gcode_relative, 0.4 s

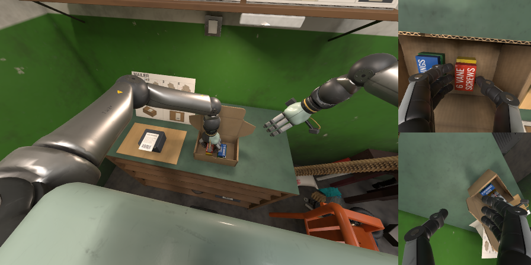R 559 -249 1058, 10 32 -94, -73 66 15, 65, tips 0 -42 145, 23 41 147, 0 41 147, -23 41 147. L 514 27 848, 1 -4 -100, 0 100 -4, 43, tips 0 31 145, 23 -30 147, 0 -30 147, -23 -30 147. Base. Head 11 54. Camera 127 13 1530, 57 12 -81, 20 -98 0

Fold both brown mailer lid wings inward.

T1 G91 G1 X1.3 Y4.0 Z-0.2 A0.0 B0.0 C0.0 S65.5
T2 G91 G1 X0.0 Y-0.2 Z14.1 A0.0 B0.0 C0.0 S49.4
